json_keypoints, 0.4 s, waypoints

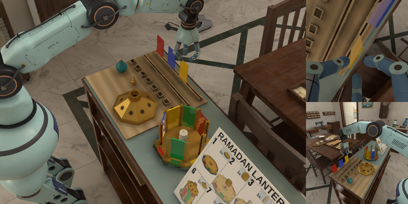R 676 -41 154, -1 0 -100, 100 0 -1, 30, tips 0 -23 147, 20 11 146, -20 11 146. Base. Camera 29 -915 1052, 33 59 -74, 87 -50 -1
{"arm": {"points": [677.4, -40.6, 273.7, 651.6, -41.0, 154.0, 701.2, -40.8, 153.5], "thumb": [0.0, -22.7, 146.7], "index": [19.6, 11.2, 146.5], "middle": [-20.2, 11.5, 146.4]}, "base": [0.0, 0.0, 0.000]}

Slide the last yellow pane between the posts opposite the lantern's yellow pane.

{"arm": {"points": [677.4, -40.7, 261.2, 652.0, -40.9, 141.3, 701.8, -40.6, 141.0], "thumb": [0.0, -22.8, 146.7], "index": [19.8, 10.9, 146.4], "middle": [-20.3, 11.4, 146.3]}, "base": [-0.1, -0.2, 0.000]}
